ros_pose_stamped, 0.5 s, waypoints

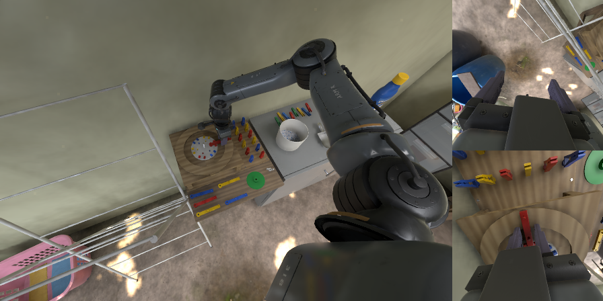R 470 -408 115, 0 0 -100, -84 55 0, 28. L 320 250 554, 0 0 -100, 0 -100 0, 94. Base. Head -55 62. Camera 197 -53 835, 27 -39 -88, -82 -58 0
right_pose: {position: {x: 0.4698, y: -0.4080, z: 0.1145}, orientation: {x: -0.476, y: 0.879, z: 0.001, w: 0.001}}
right_gripper: {position: 0.0281}
left_pose: {position: {x: 0.3198, y: 0.2499, z: 0.5542}, orientation: {x: -1.000, y: 0.000, z: 0.000, w: 0.000}}
left_gripper: {position: 0.0940}
base: {forward: 0.0000, left: 0.0000, turn_left: 0.000}
head: {pan: -0.956, tilt: 1.077}

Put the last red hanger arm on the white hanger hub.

right_pose: {position: {x: 0.4616, y: -0.4073, z: 0.1439}, orientation: {x: -0.476, y: 0.879, z: 0.001, w: 0.001}}
right_gripper: {position: 0.0318}
left_pose: {position: {x: 0.3198, y: 0.2499, z: 0.5543}, orientation: {x: -1.000, y: 0.000, z: 0.000, w: 0.000}}
base: {forward: -0.0001, left: 0.0003, turn_left: 0.000}
